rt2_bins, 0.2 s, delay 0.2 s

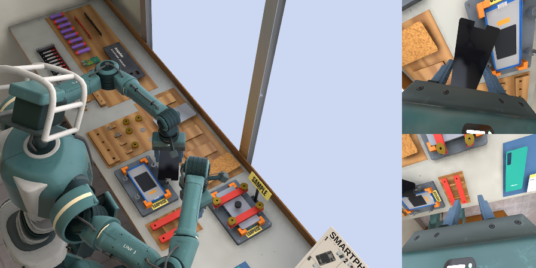R 353 -311 181, 0 -1 -100, -2 -100 1, 40. L 431 -34 68, 1 0 -100, -84 54 -1, 70. Base. Camera -154 -991 1545, 39 51 -77, 84 -55 5

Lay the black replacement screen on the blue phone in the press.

0 128 128 128 128 128 128 161 100 126 118 128 128 170 98 128 128 128
